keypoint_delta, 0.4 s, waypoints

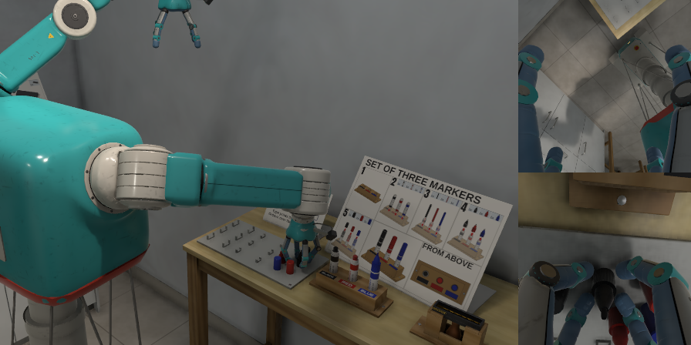R 133 725 1136, 0 100 -1, -99 0 -17, 32, tips 0 -22 123, 23 0 123, 0 23 123, -23 0 123. L -212 173 1303, 0 100 0, 83 0 -56, 126, tips 0 73 123, 73 0 123, 0 -73 123, -73 0 123. Base. Camera 751, 1 38 92, 100 -3 0

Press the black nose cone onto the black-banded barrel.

R500503500495500499505500501t500504500i497500500m500495500r505500500 L500500500 B500500500
